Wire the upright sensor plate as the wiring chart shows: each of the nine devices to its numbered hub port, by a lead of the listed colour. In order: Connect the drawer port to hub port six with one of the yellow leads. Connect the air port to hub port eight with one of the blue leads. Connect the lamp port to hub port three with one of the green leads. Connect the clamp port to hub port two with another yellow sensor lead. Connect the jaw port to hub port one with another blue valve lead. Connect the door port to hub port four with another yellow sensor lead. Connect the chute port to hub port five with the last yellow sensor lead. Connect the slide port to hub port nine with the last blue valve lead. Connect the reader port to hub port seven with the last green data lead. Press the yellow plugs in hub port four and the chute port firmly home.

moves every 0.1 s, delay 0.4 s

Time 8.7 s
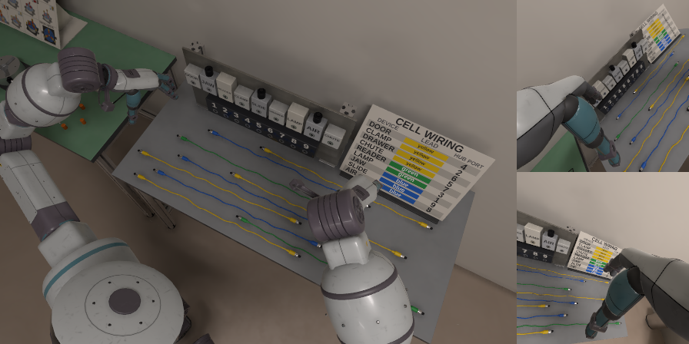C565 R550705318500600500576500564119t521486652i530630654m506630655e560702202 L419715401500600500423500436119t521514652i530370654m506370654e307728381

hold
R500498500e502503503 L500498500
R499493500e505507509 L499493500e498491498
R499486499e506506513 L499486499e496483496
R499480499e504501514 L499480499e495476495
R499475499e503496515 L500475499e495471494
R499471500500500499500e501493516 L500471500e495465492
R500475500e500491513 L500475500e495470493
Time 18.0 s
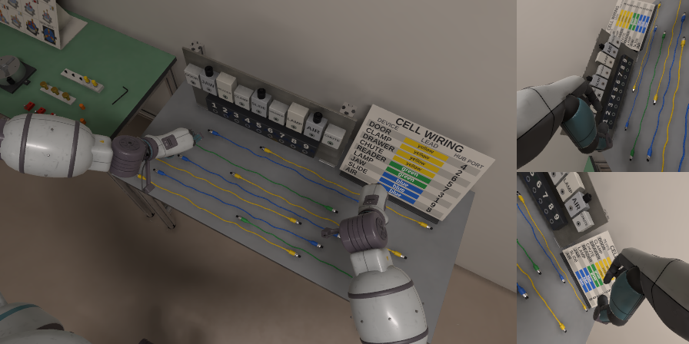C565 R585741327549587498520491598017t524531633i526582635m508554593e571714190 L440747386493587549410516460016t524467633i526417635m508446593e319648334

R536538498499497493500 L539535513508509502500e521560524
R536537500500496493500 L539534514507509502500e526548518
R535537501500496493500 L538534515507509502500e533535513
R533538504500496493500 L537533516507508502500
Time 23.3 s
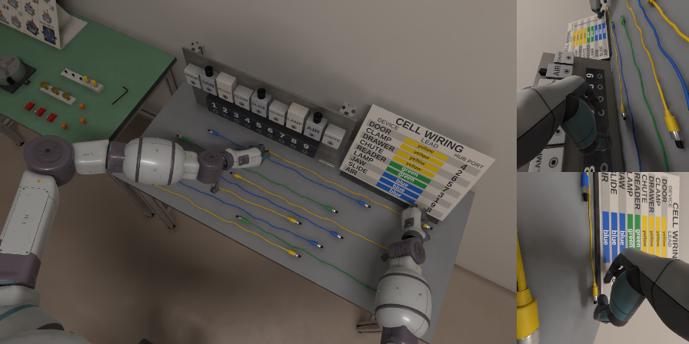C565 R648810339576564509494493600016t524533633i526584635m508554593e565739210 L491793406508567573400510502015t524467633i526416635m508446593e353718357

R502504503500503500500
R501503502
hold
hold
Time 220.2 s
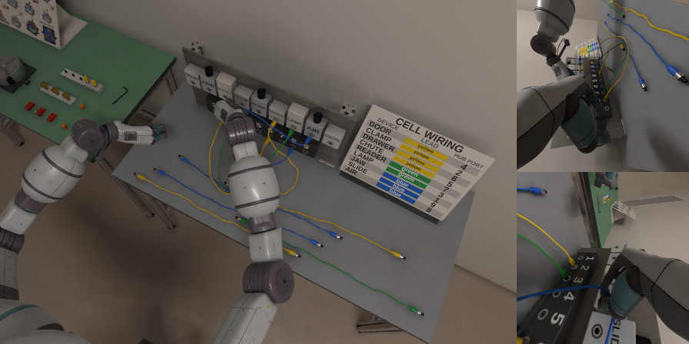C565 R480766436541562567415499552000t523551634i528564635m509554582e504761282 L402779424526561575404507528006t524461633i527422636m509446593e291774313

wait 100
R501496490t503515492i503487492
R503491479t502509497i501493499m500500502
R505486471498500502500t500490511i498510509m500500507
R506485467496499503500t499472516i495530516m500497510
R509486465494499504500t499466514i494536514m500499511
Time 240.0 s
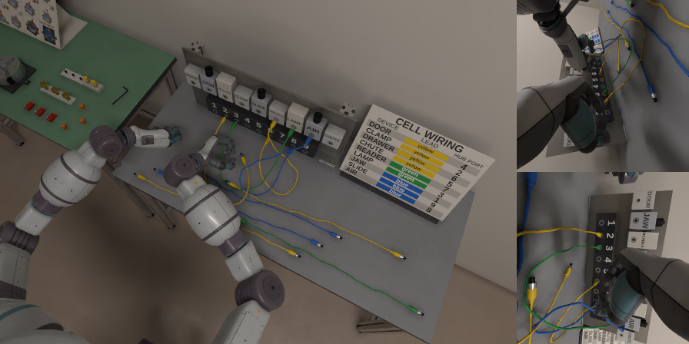C565 R476780393583556505494499600006t524540633i527577635m509554593e498776276 L416781421518562577402507518006t524461633i527422636m509446593e302781316

R544495467500496502500e541504460 L544506491500488501500
R546498469500495502500e541503457 L545506491501488500500
R547497470501495501500e540501454 L544505491501488500500
R546500470500495501500e539500452 L543509490500489501500
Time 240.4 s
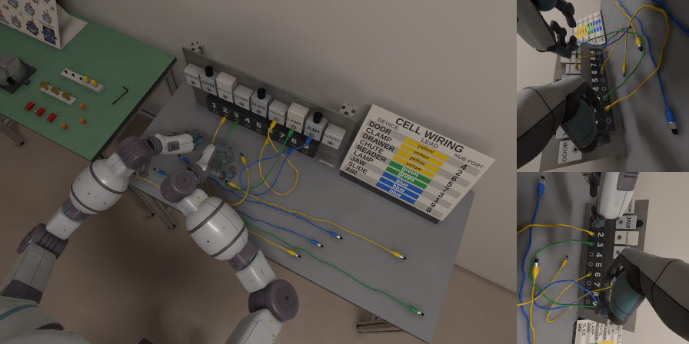C565 R480767378581557512486498599006t524539633i526577635m509554593e509777268 L434784418507562578400507503006t524461633i527422636m509446593e321791317

R546499471500494502500e537496450 L542511491501489501500
R546499471501494502500e535494447 L541516492501489500500
R546498470501495502500e533492446 L539521492501490500500
R545499470501495502500e531489446 L535524492500491501500e535504490
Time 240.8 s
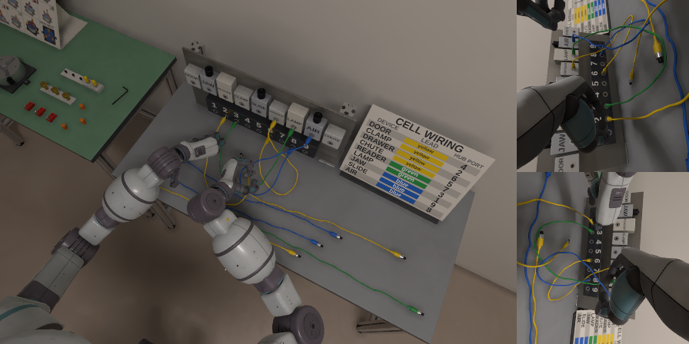C565 R498765365579559519479497598006t524539633i526577635m509554593e527778250 L452786415493562578401507486006t524461633i527422636m509446593e345800315

R543498472501495501500e528486447 L529527493500493501500e520499498
R540498474501496501500e524484450 L523526496501495500500e509495504
R534499478500497501500 L518524497e502494507
R528499482500497501500 L514520497e502496504
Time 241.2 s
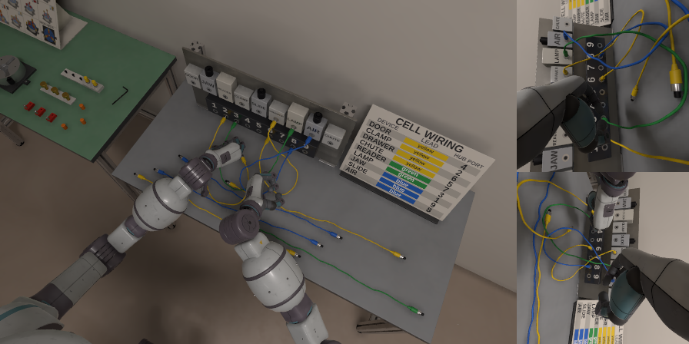C565 R520765352575560527470495595006t524539633i526577635m509554593e545775222 L470793411480562576405507470006t524461633i527422636m509446593e369804309

R522500487 L511516498e504500500
R516500490500499501500 L509511498
R509500495 L504506499
R503500498 L501502500i499501500
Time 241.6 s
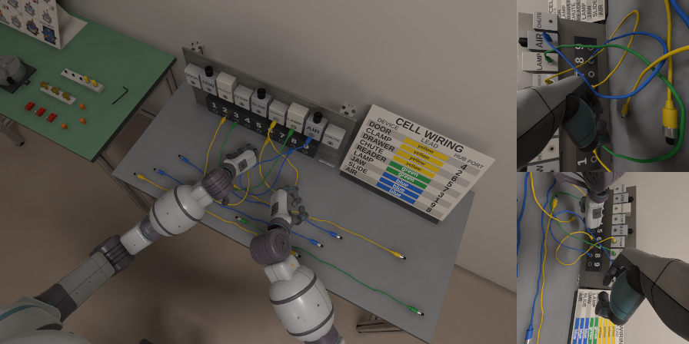C565 R534764342573561531465493594006t524539633i526577635m509554593e552770207 L478802409475561575407507464006t524461633i527422636m509446593e372803311

hold
hold
hold
L499509503i500500499
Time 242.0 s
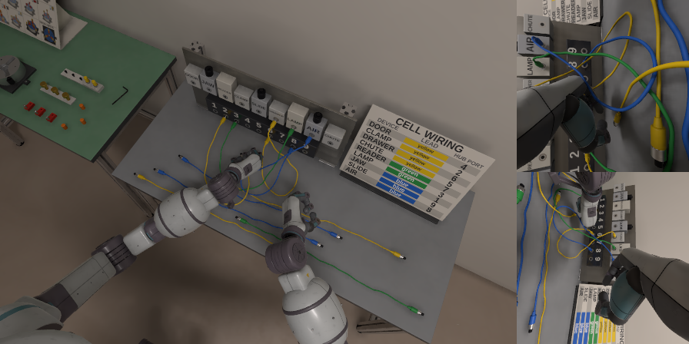C565 R541764338571562533463493593006t524539633i526577635m509554593e556766198 L482807408476561575407507464006t524461633i527422636m509446593e373803310

L498517506
L497519507
L497514506
L498511503i500499500
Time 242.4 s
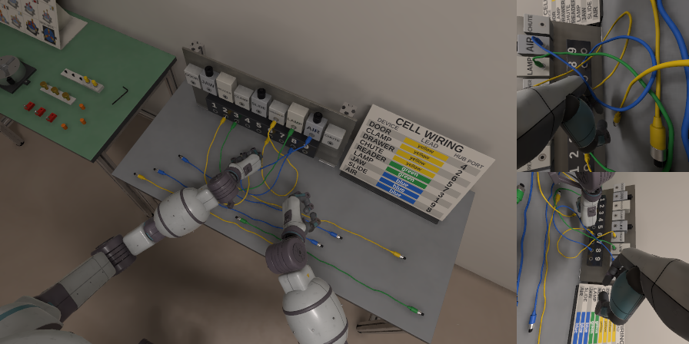C565 R541764338571562533463493593006t524539633i526577635m509554593e555766198 L482808409476561575407507464006t524461633i526423636m509446593e373803310

L499507501
L497504499
L494502498
L492501497
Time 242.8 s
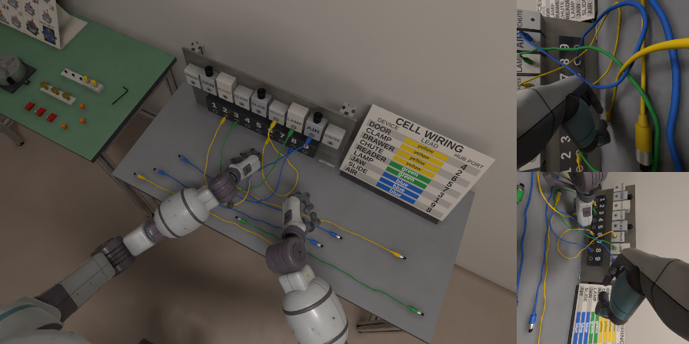C565 R541764338571562533463493593006t524539633i526577635m509554593e555766198 L481814411476561575407507464006t524461633i526423635m509446593e373804309

L493500497
hold
L500502500
L502505501
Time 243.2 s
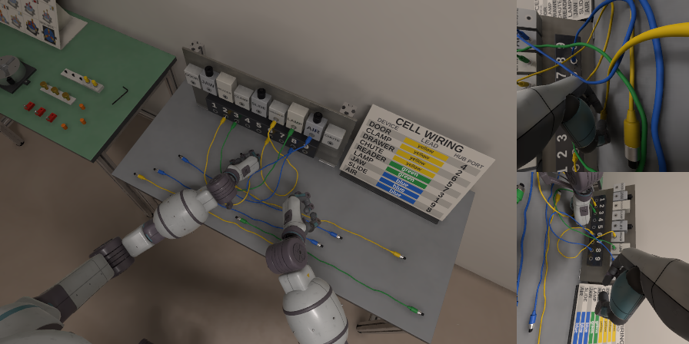C565 R541764338571562533463493593006t524539633i526577635m509554593e555766198 L479816411476561575407507464006t524461633i526422635m509446593e370805308

L503507501
L502505500
Lt502500500
L500504500i500501501
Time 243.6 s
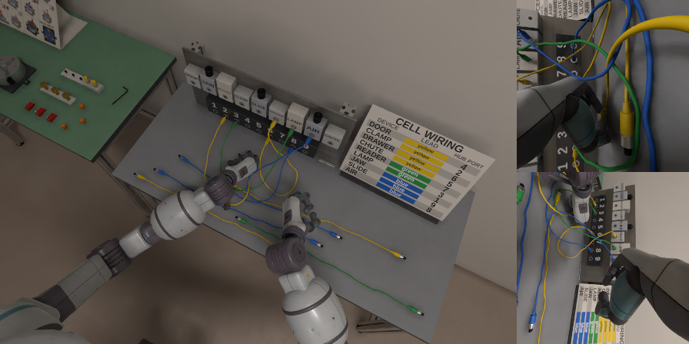C565 R541764338572562533463493593006t524539633i526577635m509554593e555766198 L478817410476561575407507464006t524461633i526422635m509446593e370805308

hold
Lt502499501
Lt502496500i501504500
Li500505500
Lt501496500
Lt501497500i501505500
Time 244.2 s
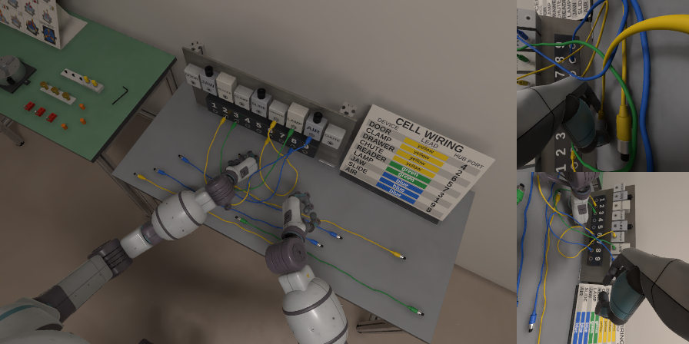C565 R541764338572562533463493593006t524539633i526577635m509554593e555766198 L479817410476561575407508464006t523461633i526423635m509446593e370805308

Lt501500499i501503498
Lt501495497i501508496m500500497
Lt502490494i503512493m500501496
L499503500t502488495i502512494
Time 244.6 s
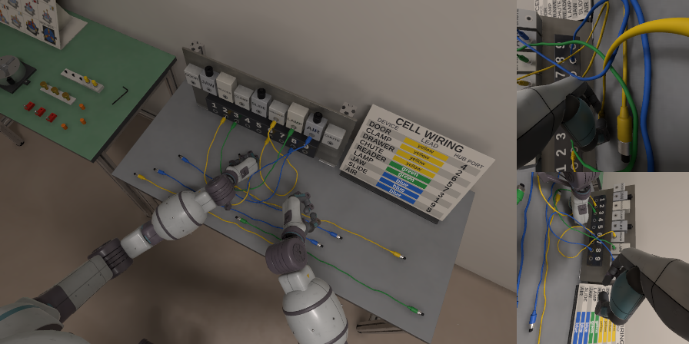C565 R541764338572562533463493593006t524539633i526577635m509554593e555766198 L479817410476561575407508464002t524457633i526425636m509446593e370805308

L499499498i502513494m500500496
L500493497m500500496
L501486496t502490495i502511495m500500496
L503481494t501494497i501507497m500500496
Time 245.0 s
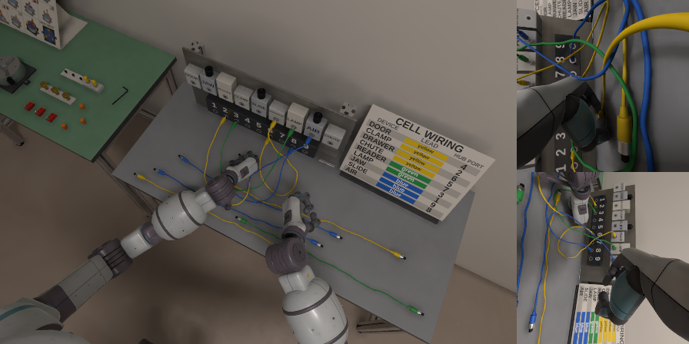C565 R541764338572562533463493593006t524539633i526577635m509554593e555766198 L479817410476561575407508464000t524456632i527426634m509446590e370805308

L503480493t501496498i501505498m500500496
L503481494m500500496
L501489496m500500497
L501496499t501495498m500499498
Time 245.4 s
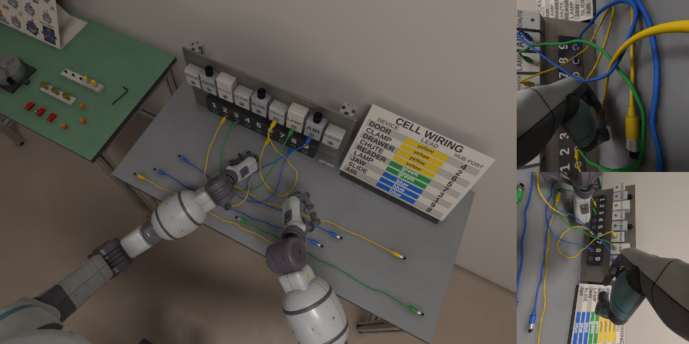C565 R541764338572562533463493593006t524539633i526577635m509554593e555766198 L479814409476561575407507464000t524457632i527427635m509446585e370805308

hold
L500500500m500498498
hold
L499499500
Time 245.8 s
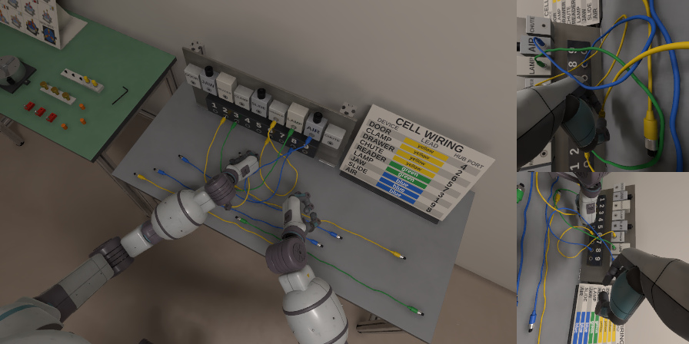C565 R541764338572562533463493593006t524539633i526577635m509554593e555766198 L480808407476561575407507464000t524457632i527427635m509446580e371804309

L494492504
L488484508500502500500
L484478510500508501500
L483476511501514501500
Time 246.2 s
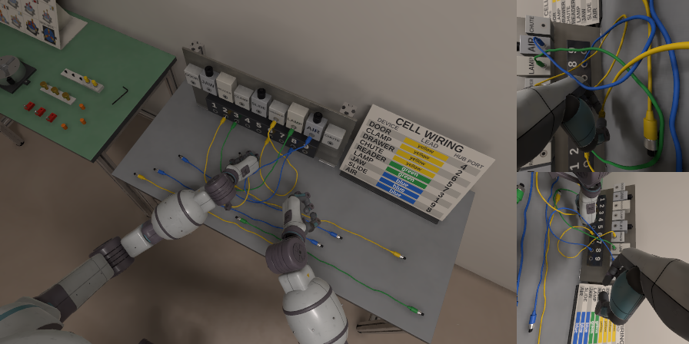C565 R541764338572562533463493593006t524539633i526577635m509554593e555766198 L480807407476561575407507464001t524457632i527427635m509444578e371804309

L484476511501518501500
L486477511500519501500t501493497i501507497
L489476510500518501500t501492496i501508496
L492477509500518501500t502490496i502509495
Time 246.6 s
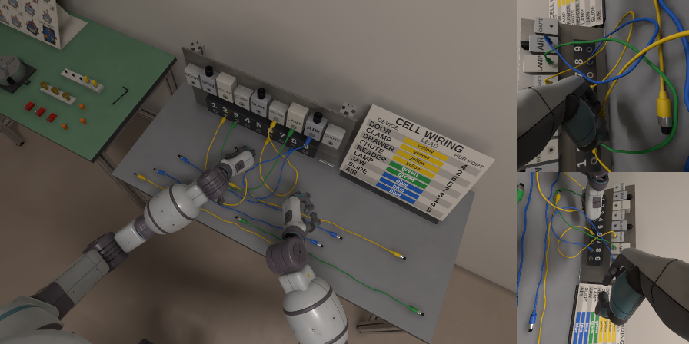C565 R541764338571562533463493593006t524539633i526577635m509554593e555766198 L475801410481561577404506471001t524457632i527427635m509444578e367802312

L495476508501519501500t502489495i502511495
L496475508501519501500t502488494i502512494
L497475507500519501500
L499474508500519501500t502487494i503513493
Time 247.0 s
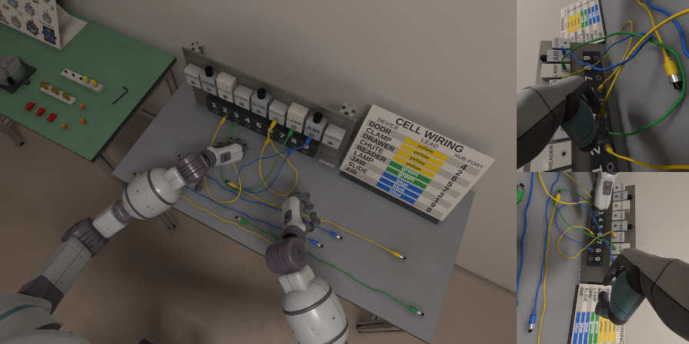C565 R541764338571562533463493593006t524539633i526577635m509554593e555766198 L471789414502559581400504500001t524457632i527427635m509444578e348790325

L500474509500519501500
L502473511500518501500
L505473516500516501500
L509476522500513501500
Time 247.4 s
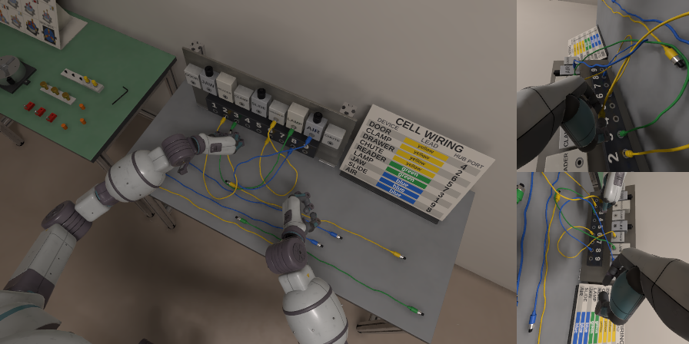C565 R541764338572562533463493593006t524539633i526577635m509554593e555766198 L471779417523558579404502526001t524457632i527427635m509444578e338777335

L512484525
L513492525499503500500
L512498521
L509500515t502489495i501511494
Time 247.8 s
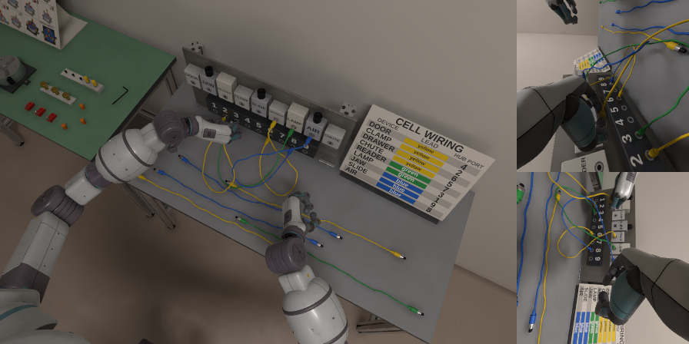C565 R540764338572562533463493593006t524539633i526577635m509554593e555766198 L473768423539557572412500547000t524457632i528427635m509444578e339764342

L504501508t501490496i500510495
Lt501494498i499506497
hold
hold
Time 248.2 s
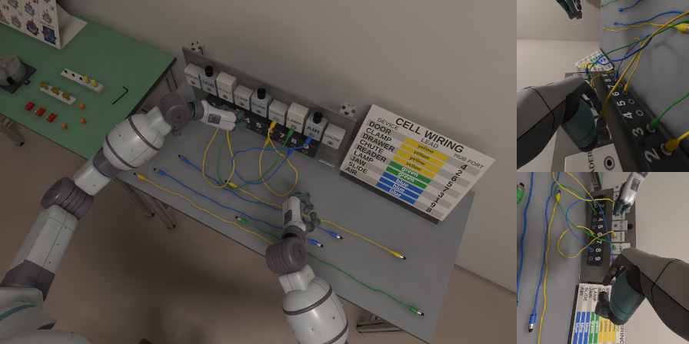C565 R541764338572562533463493593006t524539633i526577635m509554593e555766198 L478766432541558571413500550001t524457632i528427635m509444578e348761345

L501500502
L502500504
L502500505
L502500504
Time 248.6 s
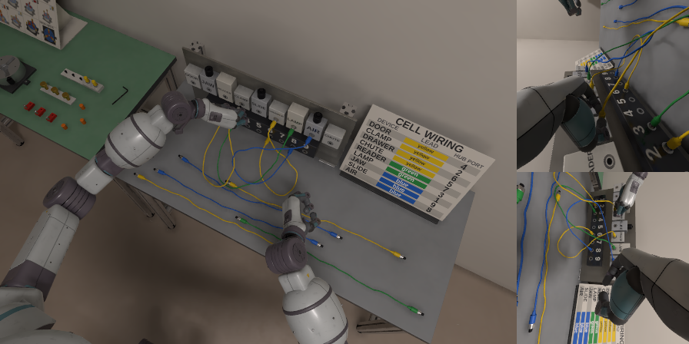C565 R541764338572562533463493593006t524539633i526577635m509554593e555766198 L478766433540558571413500550001t524457633i527427635m509444578e349761345

L501499503
L501499502
L501500502
L502501501
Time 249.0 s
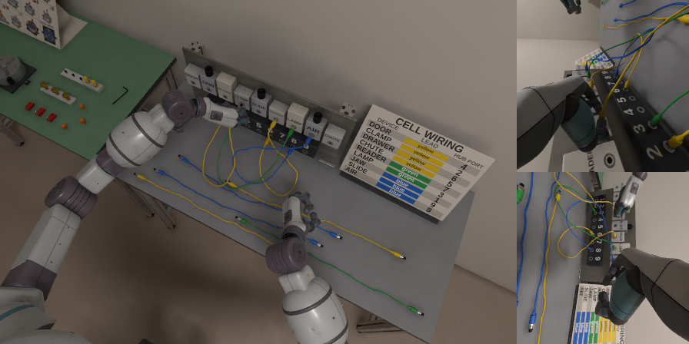C565 R541764338572562533463493593006t524539633i526577635m509554593e555766198 L479767434540558571413500550001t524457633i527427635m509444578e350760346

hold
hold
L501500502i501506497
L501501503t501493497i501507497
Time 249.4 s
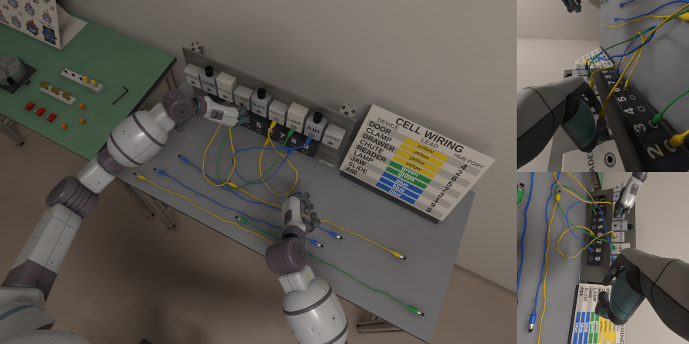C565 R541764338572562533463493593006t524539633i526577635m509554593e555766198 L479766435540558571413500550001t524457633i527427635m509444578e351760346

L501501503t501492497i501508497
L501501503t502490496i502509496
Lt502489495i502511495
L501501503t502487494i502512494
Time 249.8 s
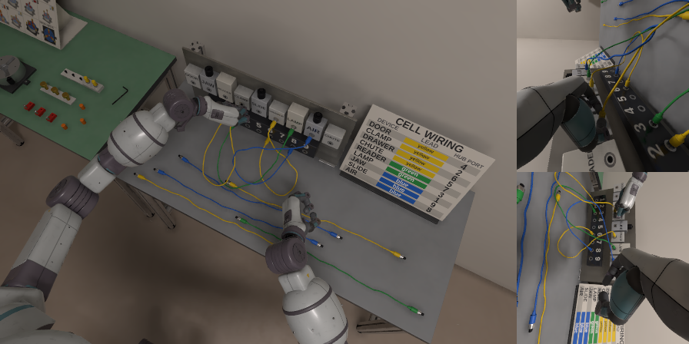C565 R541764338572562533463493593006t524539633i526577635m509554593e555766198 L480766435540558571413500549001t524457633i527427635m509444578e351760346

L501501503t502486493i502514492
L501501504t502484492i503515492
hold
L501501503
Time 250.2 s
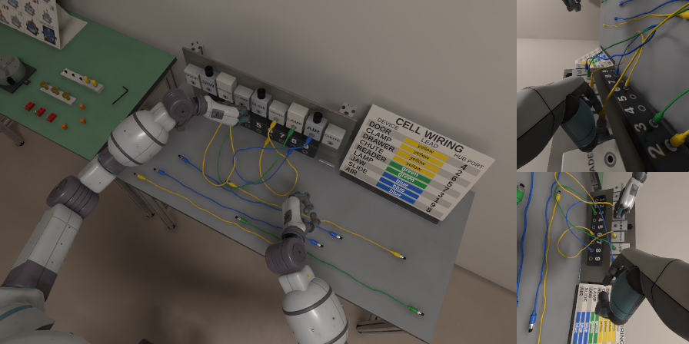C565 R541764338572562533463493593006t524539633i526577635m509554593e555766198 L480766436541558571413500550001t524457633i527427635m509444578e352760346

L502501503
L502501504
L502501505
L503502507
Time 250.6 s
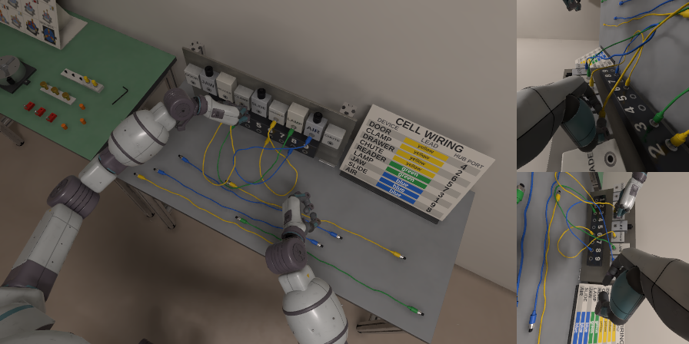C565 R541764338572562533463493593006t524539633i526577635m509554593e555766198 L480766436541558571413500550001t524457633i527427635m509444578e352760346

L504502508
L504502509
L504502509
L504502508
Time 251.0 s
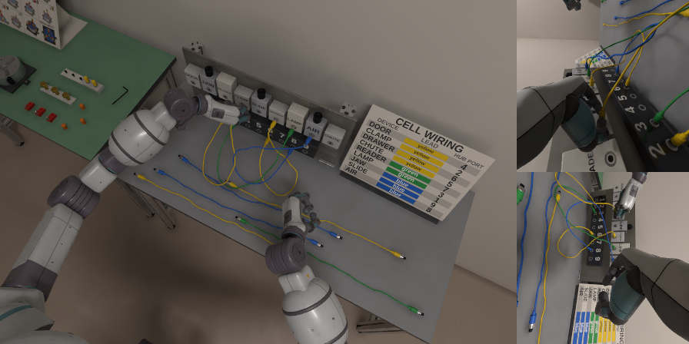C565 R540764338572562533463493593006t524539633i526577635m509554593e555766198 L480766436541558571413500550001t525457632i527427635m509444578e352760346

L503502506
hold
hold
hold
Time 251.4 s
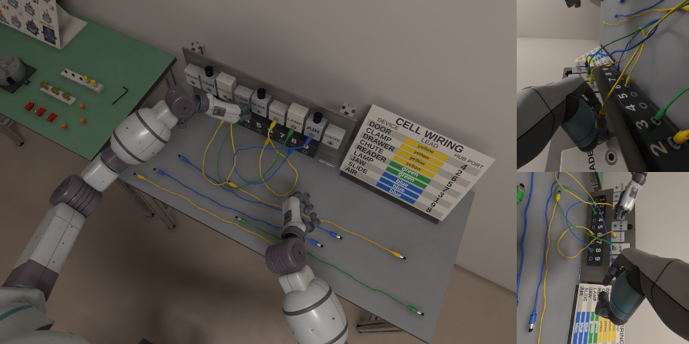C565 R541764338572562533463493593006t524539633i526577635m509554593e555766198 L481766439541558571413500550001t525457632i527427635m509444578e355759347

L500501501e498497501
L499500498e494498501
L499500498
Lt501488495i503512494
Lt501487494
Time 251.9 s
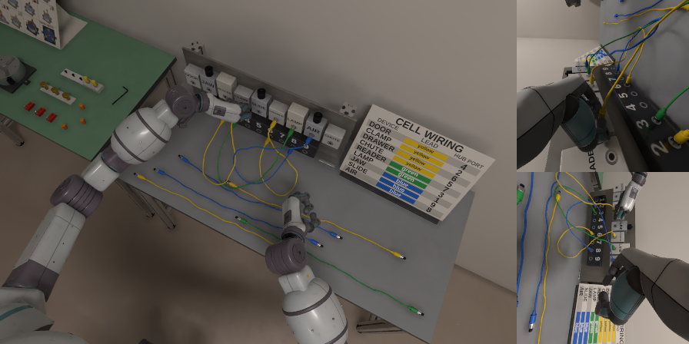C565 R540764338572562533463493593006t524539633i526577635m509554593e555766198 L481766439540558571413500550001t525457632i527427635m509444578e355759347

Lt501486493i502514492
Lt502484492i502515491
Lt502488495i502512494
L500500500t501496498i501504498
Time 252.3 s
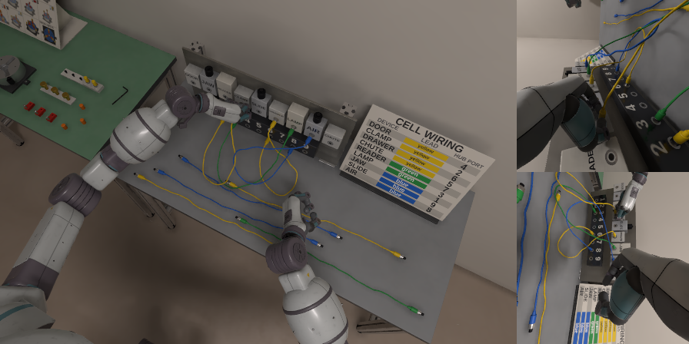C565 R541764338572562533463493593006t524539633i526577635m509554593e556766198 L481766438540558571413500549001t524457633i527427636m509444578e354758347

R500501500 L499499499t500501500i499500500
R503505500500502500500 L495494492i499499500
R506509499500505500500 L490489482t500501500
R509512498500507500500 L483486471t500501500i500499500
